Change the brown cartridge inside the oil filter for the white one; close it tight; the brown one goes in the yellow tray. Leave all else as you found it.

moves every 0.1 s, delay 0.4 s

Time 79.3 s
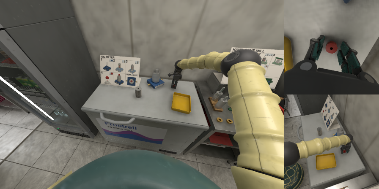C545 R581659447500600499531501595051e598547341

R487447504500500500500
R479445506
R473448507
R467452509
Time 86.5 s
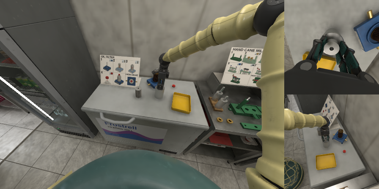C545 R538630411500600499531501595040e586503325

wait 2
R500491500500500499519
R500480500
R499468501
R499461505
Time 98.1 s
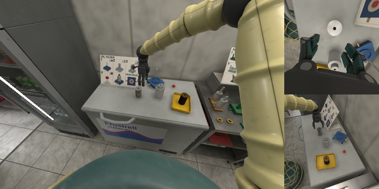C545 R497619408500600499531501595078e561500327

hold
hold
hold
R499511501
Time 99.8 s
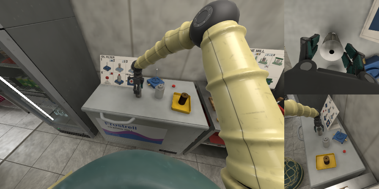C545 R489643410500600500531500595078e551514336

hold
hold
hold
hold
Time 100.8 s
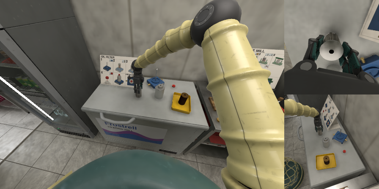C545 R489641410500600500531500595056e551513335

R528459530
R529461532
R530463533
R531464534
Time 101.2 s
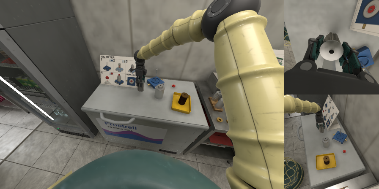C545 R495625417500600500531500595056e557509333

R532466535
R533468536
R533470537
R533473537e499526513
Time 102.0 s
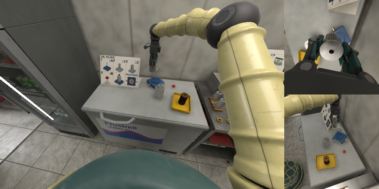C545 R523594448500600499531501595056e565515336

R503507504
hold
hold
hold
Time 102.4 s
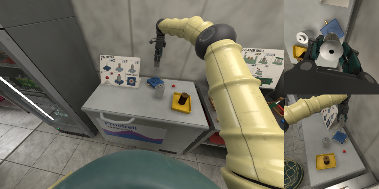C545 R533591459500600499531501595056e562527342

R499500500
hold
hold
hold
hold
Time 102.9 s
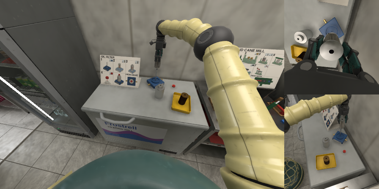C545 R534592460500600500531500595056e562529343

hold
R499506499
R499513499
R500515500
R500514500
R500513500
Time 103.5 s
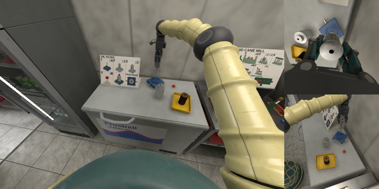C545 R533592460500600500531500595056e562529343

R500514499
R500519499
R500526500
R500532500
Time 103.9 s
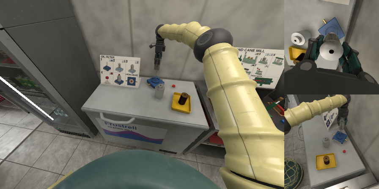C545 R533599460500600500531500595056e563531343

R500536500
R500537500
R500537499
R500533500e504516505
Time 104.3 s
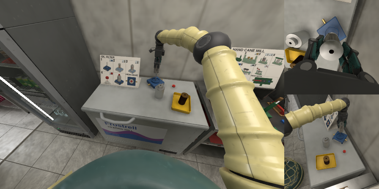C545 R533609460500600500531500595056e564533344

R500529500
R500520500
R499512499
R499504499
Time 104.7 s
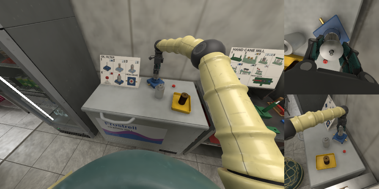C545 R533627460500600500531500595056e565542347

hold
R500502500
hold
R500500500
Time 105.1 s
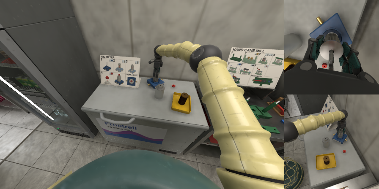C545 R533633460500600500531500595056e565545348

hold
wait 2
R500500500500500500519
hold
hold
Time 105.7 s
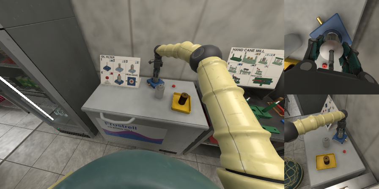C545 R533633460500600500531500595056e565545348

hold
hold
hold
R500492500
R500482499
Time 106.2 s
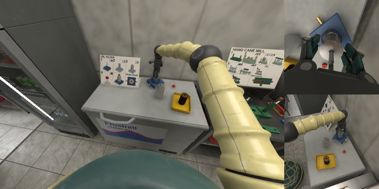C545 R533633460500600500531500595075e565545348

R500470499
R499462499
R499457500
R500457499
R500458494
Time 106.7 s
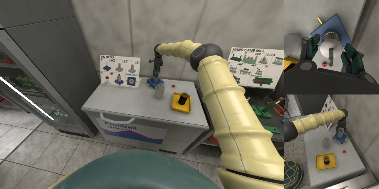C545 R533629460500600500531500595075e565543347

R501462486
R503472470e523458480
R504483455
R505493445
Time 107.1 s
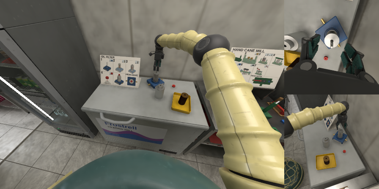C545 R533612459500600500531500595075e564534344

R505502440
R504513440
R505522443e525474474
R504530452e520486483
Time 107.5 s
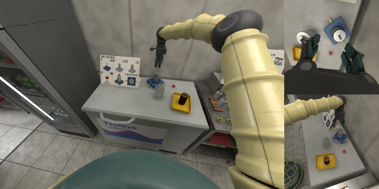C545 R534600447500600501531499595075e573516336

R503535464e512495492
R501532478e505502500
R500524490
R500513497
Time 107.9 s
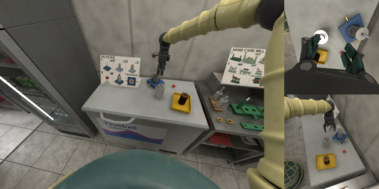C545 R537604422500600501531499595075e585498322

hold
hold
hold
hold
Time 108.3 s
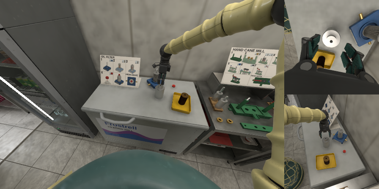C545 R538617411500600500531500595075e588498320

R500509500500500500485
R500518499
R499523499
R499523500
R499518500
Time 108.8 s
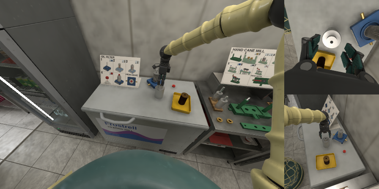C545 R538618411500600500531500595075e588498321

R500512499
R500505499
hold
hold
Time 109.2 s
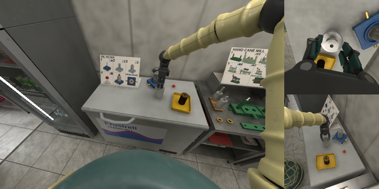C545 R538628411500600500531500595060e586503325

hold
R500500500500500500470
hold
hold
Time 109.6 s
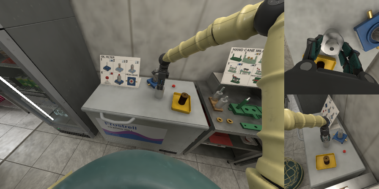C545 R538631411500600500531500595060e586503325

hold
hold
hold
R500491500
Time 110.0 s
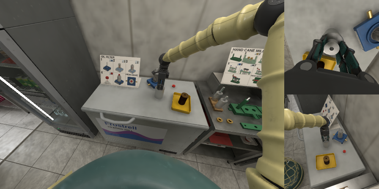C545 R538631411500600500531500595040e586503325

R499480501
R499466503e504488490
R499455506e504487489
R499446515e500487490
R498444523e496492495
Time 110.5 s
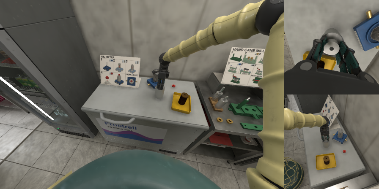C545 R538627411500600500531500595040e586502323

R497446531
R496450536
R496454541
R496458545
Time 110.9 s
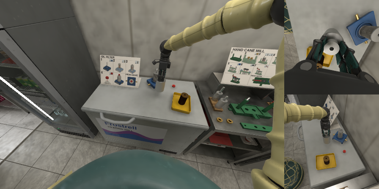C545 R537608416500600500531500595040e587497320

R496465547
R496471548
R496481544
R496491539
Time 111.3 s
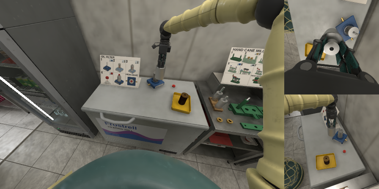C545 R536586432500600499531501595040e581499323

R497499532
R498508520
R499512510
hold
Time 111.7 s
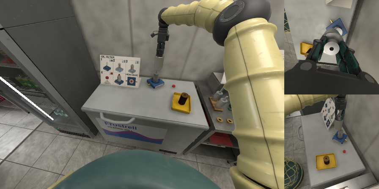C545 R534575452499600499531501595040e568513334

R501500500
hold
hold
hold
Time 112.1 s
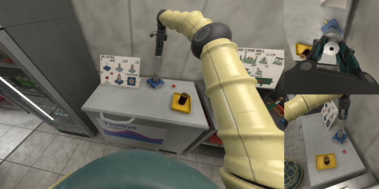C545 R533579460500600500531500595040e558527342

hold
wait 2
R499507499
R500517499
R500526499
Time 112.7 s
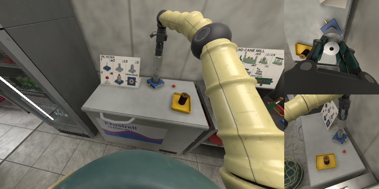C545 R533579460500600500531500595040e558527342

R500530500e509507503
R500533500
R500533499
R500532499
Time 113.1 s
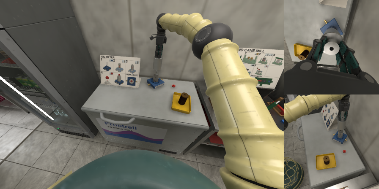C545 R533584460500600500531500595040e559527342

R499530499
R499524499
R500516499
R501506500
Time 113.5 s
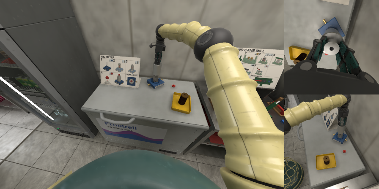C545 R533600460500600500531500595040e563530343

R500500499
hold
hold
hold
